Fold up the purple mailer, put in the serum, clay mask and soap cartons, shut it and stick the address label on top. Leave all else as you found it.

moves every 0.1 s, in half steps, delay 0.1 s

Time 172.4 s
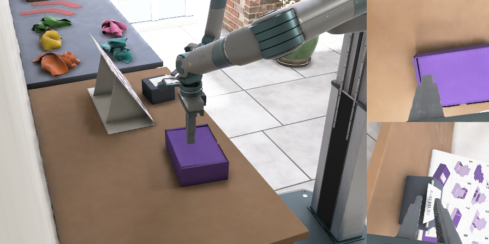C531 R486718706437535431466407484024e549612763 L505699551500600500474500597000e555589497

R502496498500500500476 L502498498
hold
hold
hold
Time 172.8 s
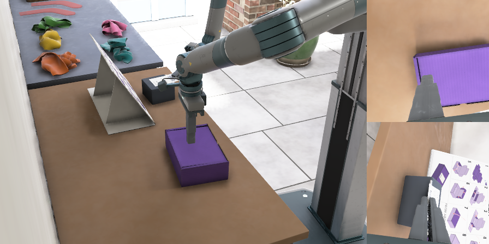C531 R486716706436534431467407484001e550612763 L505699551500600500474500597000e555589497

hold
hold
R506492500 L500498496
R510470504 L500498492
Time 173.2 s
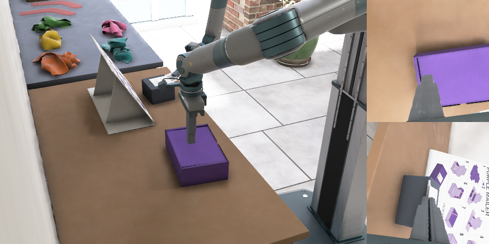C531 R486716706436533431468406485001e550612763 L505699551500600500474500597000e555589497

R518444507 L500498492500502500500
R526420511
R533396513
R534388505
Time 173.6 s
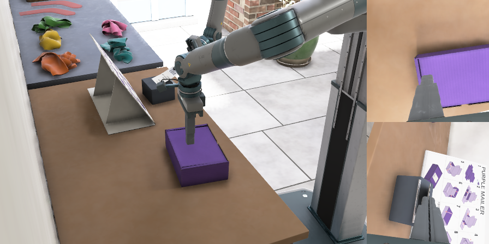C531 R489707707437536431466407484000e553604768 L504699550500600500475500597000e555589497

R530414463500502502500
R526452413 L502500498
R523482375498504500500e475518485
R522494363498504500500e459532474
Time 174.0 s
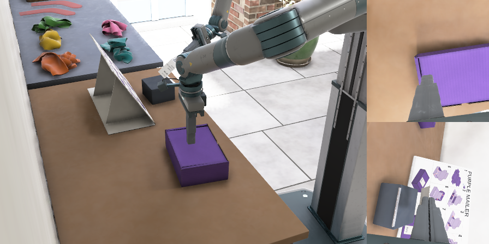C531 R494694697435535432466407484000e560595774 L505699550500600500475500597000e555589497

R522494361500506500500e450540466
R524496363500506500500
R524494363500506500500
R524496363500506500500
